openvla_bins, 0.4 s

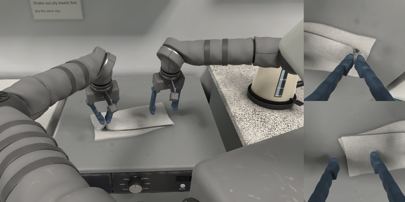R 43 23 989, -8 66 74, -95 16 -25, 70. L -164 62 934, -8 66 75, -96 16 -24, 3. Camera 1497, 0 -82 -57

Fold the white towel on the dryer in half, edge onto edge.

129 119 123 128 130 128 145 123 129 127 124 121 138 0
